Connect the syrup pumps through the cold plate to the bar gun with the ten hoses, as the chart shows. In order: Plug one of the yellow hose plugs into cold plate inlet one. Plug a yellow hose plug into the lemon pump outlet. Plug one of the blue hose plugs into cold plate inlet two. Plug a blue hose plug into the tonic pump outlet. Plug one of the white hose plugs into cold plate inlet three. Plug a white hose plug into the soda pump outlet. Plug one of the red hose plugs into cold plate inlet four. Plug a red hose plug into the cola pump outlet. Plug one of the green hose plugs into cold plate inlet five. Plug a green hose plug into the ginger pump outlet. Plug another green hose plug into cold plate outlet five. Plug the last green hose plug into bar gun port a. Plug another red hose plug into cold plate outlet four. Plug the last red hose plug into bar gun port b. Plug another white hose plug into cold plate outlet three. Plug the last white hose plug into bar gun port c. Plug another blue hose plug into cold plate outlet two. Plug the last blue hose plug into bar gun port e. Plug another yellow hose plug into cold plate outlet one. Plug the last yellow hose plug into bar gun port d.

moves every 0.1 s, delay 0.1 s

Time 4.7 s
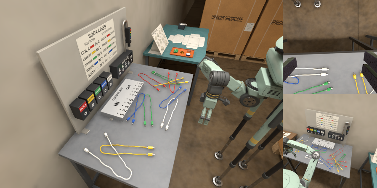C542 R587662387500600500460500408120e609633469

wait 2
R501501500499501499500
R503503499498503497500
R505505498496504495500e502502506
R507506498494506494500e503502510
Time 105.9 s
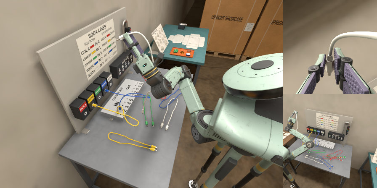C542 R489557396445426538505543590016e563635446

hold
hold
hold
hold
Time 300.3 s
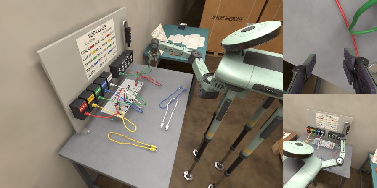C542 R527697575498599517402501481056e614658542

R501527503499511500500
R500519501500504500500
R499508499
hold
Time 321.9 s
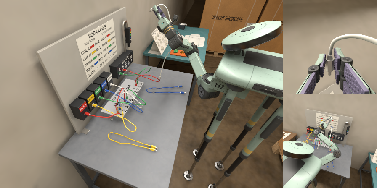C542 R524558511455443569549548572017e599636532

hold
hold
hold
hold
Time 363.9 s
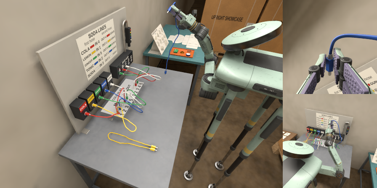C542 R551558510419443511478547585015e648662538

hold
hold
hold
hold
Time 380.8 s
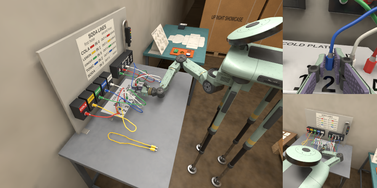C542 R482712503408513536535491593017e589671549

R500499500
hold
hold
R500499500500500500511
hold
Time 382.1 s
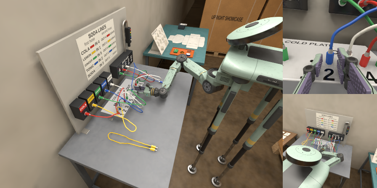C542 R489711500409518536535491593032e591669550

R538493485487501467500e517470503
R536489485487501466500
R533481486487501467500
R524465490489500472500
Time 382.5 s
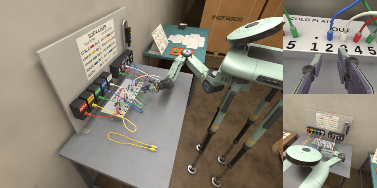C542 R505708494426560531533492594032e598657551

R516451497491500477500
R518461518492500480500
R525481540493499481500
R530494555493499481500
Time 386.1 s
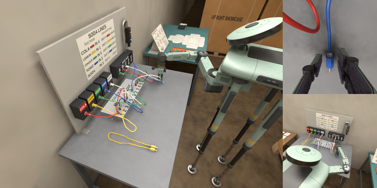C542 R545721549500600501517499598032e634666559

R500506500
R500503500
hold
hold
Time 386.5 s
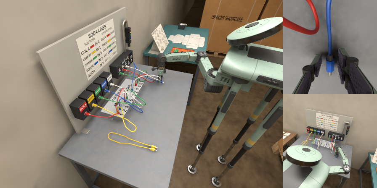C542 R545723549500600501517499599032e634667560

R500500500500500500468
hold
hold
hold
hold
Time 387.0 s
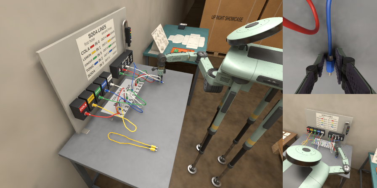C542 R545723549500600501517499599017e634667560

hold
hold
hold
hold
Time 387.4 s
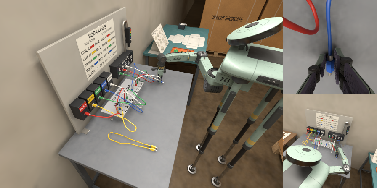C542 R545723549500600501517499599016e634667560

hold
R500495500
R500487500
R500475501500502500500e498484498
R498467501500505500500
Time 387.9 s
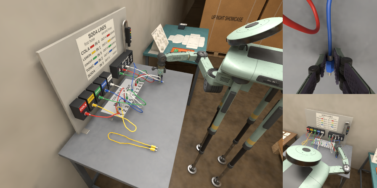C542 R545721549500600501517499599016e634666559

R497465501502513500500
R496471501503522500500
R495473502504527501500e495478496
R494472502504529501500e495476495
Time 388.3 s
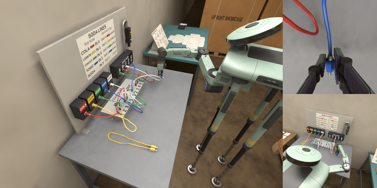C542 R544708549500600503534497594016e633658558

R493474502504528502500e493476494
R492474503504528502500e492477493
R491474504504528503500e492478493
R491473504504528503500e491479492
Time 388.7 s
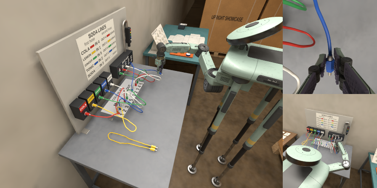C542 R541696550500600509570494572016e630648556

R491473504504528504500e491479492
R491474504504528504500e491480491
R490474504504529504500e490479490
R490475503504528504500
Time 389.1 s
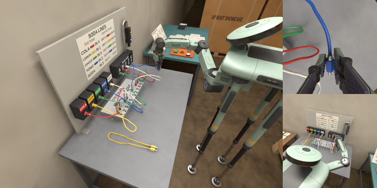C542 R537685552500599514593495537016e626639552

R490474503504527505500e487491495
R490474504504528506500e487495496
R490476505504528506500e488490493
R489475505504528506500e487484489
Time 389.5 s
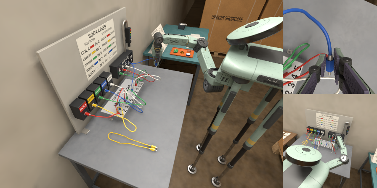C542 R533673553500598520600502492015e620633548

R487475505504527506500e485488490
R486477506505527507500e481496494
R483480507505527507500
R481482507504527508500
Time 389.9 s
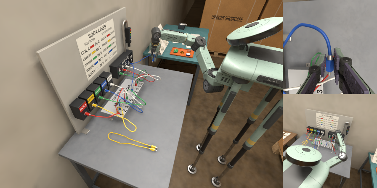C542 R528664555500597525590511459015e615630546

R479485508504527508500
R477489509504527508500
R475493510505527509500
R474497510505527510500e477497488
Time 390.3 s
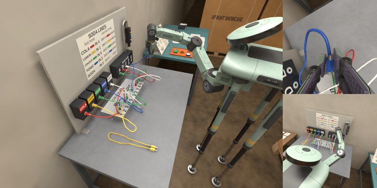C542 R519657559500595530565522428015e604628541

R474500510505527510500e476499488
R474502510505526510500e476502488
R475506510504525510500e477505490
R476509510504526511500e478507491
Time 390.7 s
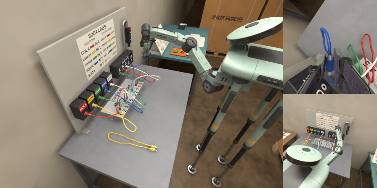C542 R507657563500593536524535410015e591629535

R479515509505526512500e483508495
R483521507505526512500e488510499
R485525506504523511500e490512502
R484527506503520510500e489513501
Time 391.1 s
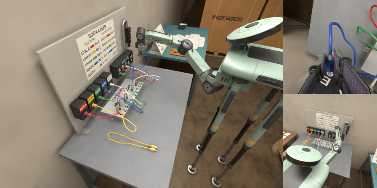C542 R500663567500591541488541410015e586631534

R483531507502512506500e486516501
R482532507e485517499
R486525506
R491515504
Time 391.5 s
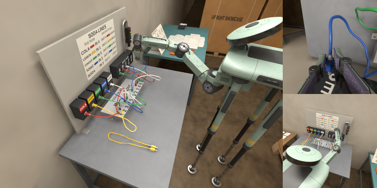C542 R492675569500590544467541415015e580638534

R496505502
hold
hold
hold
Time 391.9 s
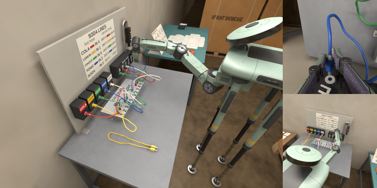C542 R490679570500590544468541415015e578640533

R498500500
R496500501500500499500
R495500502499499499500
R495500502499498499500
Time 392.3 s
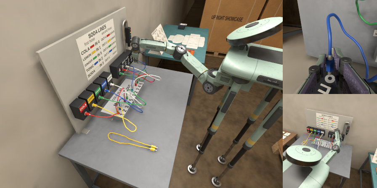C542 R489679571500590543468541414015e576641532

R495500502500499499500
R494500502
R494500501
R495500502
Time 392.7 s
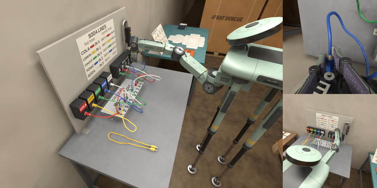C542 R487679572501590543469541414015e574642530

R495499502
R494500503
R493501504501500501500
R491501504502499502500
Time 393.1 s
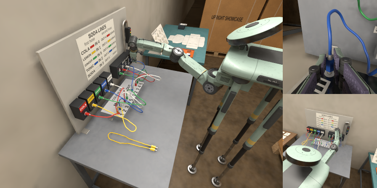C542 R485679572501590543470541414015e570643527

R491501504501499503500
R490501505501499504500
hold
R494501503502499502500
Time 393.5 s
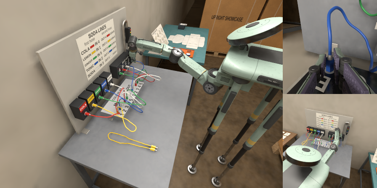C542 R483679573499590543469541414015e569644526

R498500501501500500500
R501500500500501499500
R502500499
hold
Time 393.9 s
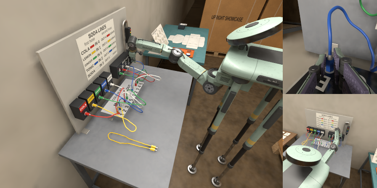C542 R483679573500590544469541414015e569644526

hold
R501500500499500499513
hold
hold
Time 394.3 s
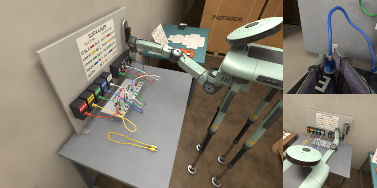C542 R483679573500590543470541414023e568644526

hold
R500499499
R500494497
R501489494500500500504
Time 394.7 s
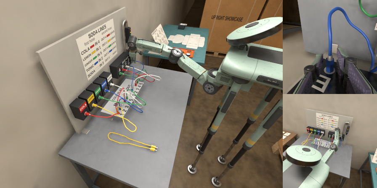C542 R483679573500590543470541414028e568644526

R506479489
R513473484e514480504
R527474479e532474517
R541481477e547474527
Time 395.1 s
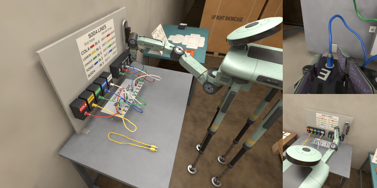C542 R487670567500590543470541414032e571639526

R551488478e553482531
R557491478e554489530
R558493478499501499500e552492524
R559493477e553490518
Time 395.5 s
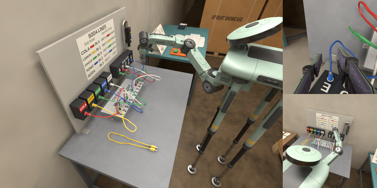C542 R508665558499590544470542414032e593631538

R558493477e551489512
R557493478e549490508
R551494481e543493505
R542495484e534496503
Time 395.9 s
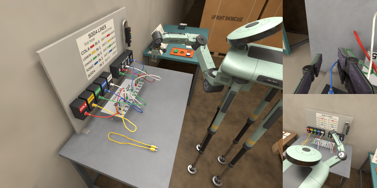C542 R532661549500590544469542415032e615627544

R530497488e524498501
R519498493e515499500
R509499497
hold
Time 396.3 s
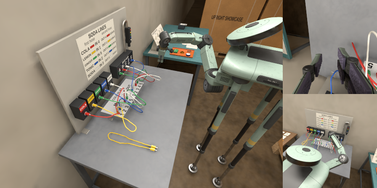C542 R544660544500590543469541414032e627625545

hold
hold
B497500500
B486498500
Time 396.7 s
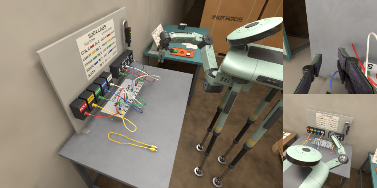C542 R544660544501590543469541414032e627625545

B471495500
B460492500
B461492500
B472494500
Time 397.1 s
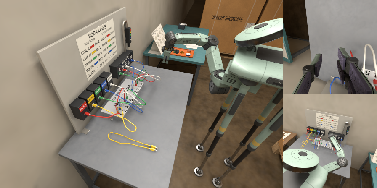C542 R556660539501590543469541414032e636625541

hold
hold
hold
hold
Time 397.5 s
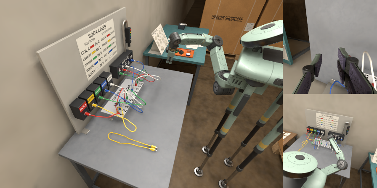C542 R560660538501590543469541414032e643625538

hold
hold
hold
R498501495500497499500
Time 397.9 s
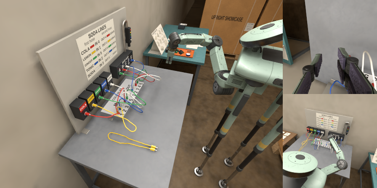C542 R560660538501590543469541414032e643625538

R497502487499494497500
R493505475498488494500
R490508464496482491500
R486511453495477488500e470500496
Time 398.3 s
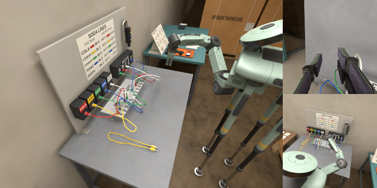C542 R558662530501591541483541410032e640626538

R484512446495473487500e464500493
R483513441494470487500e459503491
R484514441494470487500e457507490
R484514441493469487500e455509488
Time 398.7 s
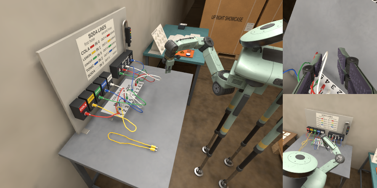C542 R551667507503594535527533410032e626626535

R483514440493469488500e454510485
R483513442493470489500e455512483
R483513440493469490500e454513479
R483514442492469490500e456515477
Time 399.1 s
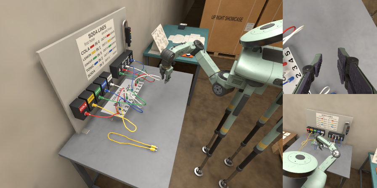C542 R544672482506596528569517429032e606630529

R483514442492469491500e457516474
R483514442492469491500e458517470
R483514440492468492500e459518466
R484513441492468493500e463519465
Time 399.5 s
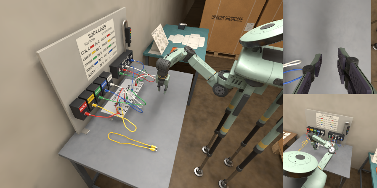C542 R537678457508597521594499467032e587637517

R484513441492468494500e466518462
R483514442491469494500e473508460
R483514442491469495500e478505459
R483513442491468496500e478510457
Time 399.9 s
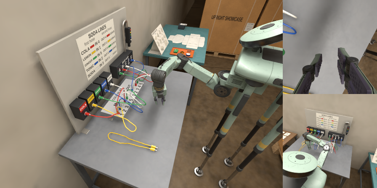C542 R530685429511599513597487519032e570643496

R482513441491468496500e478516453
R482513442491468497500e481517452
R482514441490468498524e484517450
R483514441490468498500e489516449
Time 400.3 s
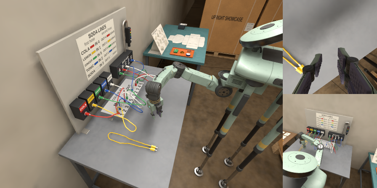C542 R524689407512599507580486558032e564648480

R482514441490468499500e492516446
R482516443490469500500e497514447
R484520448490471500500
R487525459492477501500
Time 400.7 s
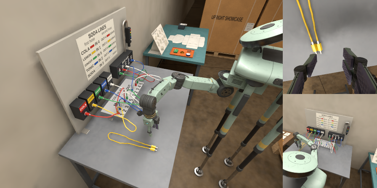C542 R516697380515599498540496592056e561657451

R490528474495486501500
R494523488
R497516497499499501500
R499507501
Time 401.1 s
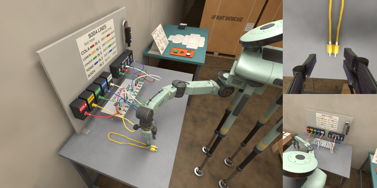C542 R514706372515599496527499596056e561662444

R499502501
hold
hold
R494504500500500500480
R488510501
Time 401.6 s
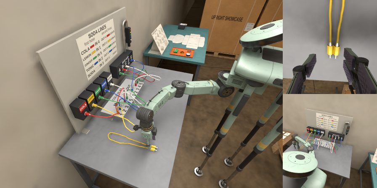C542 R514707373514599496528500596056e561663445

R482517501
R478521501500501500500
R480523500
R484523501500501500500
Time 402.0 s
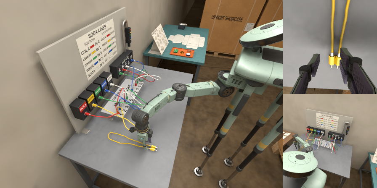C542 R507714373515599496528500596036e562665438

R490520500
R495515500
R498510500
R500507501
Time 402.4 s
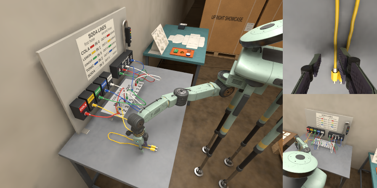C542 R502722373515599496529500596036e564670432

R501504505
R503501510e493497524
R505500512e493498529
R507500512
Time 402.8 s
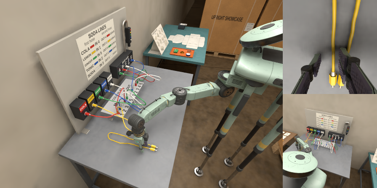C542 R503724376515599496529500596036e561670440

R506500506
R504500501
R504500493
R505500487
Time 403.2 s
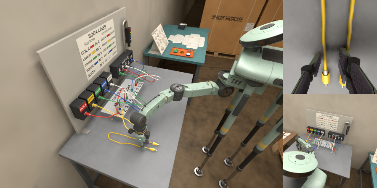C542 R505724378515599496529500596036e560670444

R509500486
R513500491
R515500494
R514500496
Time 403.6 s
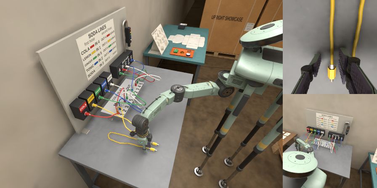C542 R510724373515599496529500596036e560671444

R510501498
R506502500500500500464
R503502501
R502502502
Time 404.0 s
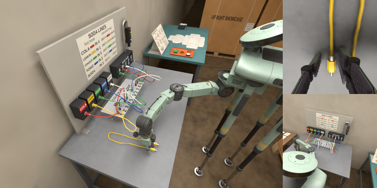C542 R513724372514599496529500596036e560671446

hold
hold
hold
hold
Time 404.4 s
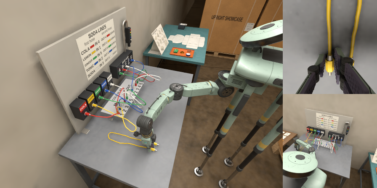C542 R514724373514599496529500596017e559671447

hold
R500496499
R500489499
R499475500500500501500e502483500
